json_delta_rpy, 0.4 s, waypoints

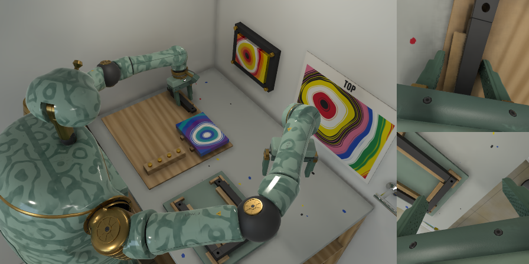R 557 -300 252, -1 0 -100, 78 -62 -1, 110. L 628 325 27, -1 -19 -98, -100 -1 1, 52. Base. Camera -23 -673 1118, 40 55 -74, 81 -59 0

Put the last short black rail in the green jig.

{"right": {"position": {"x": 0.1, "y": 0.1, "z": -0.1}, "rotation": {"roll": 0.0, "pitch": 0.1, "yaw": 0.1}}, "left": {"position": {"x": 0.1, "y": 0.1, "z": -0.7}, "grip": 0.11}}
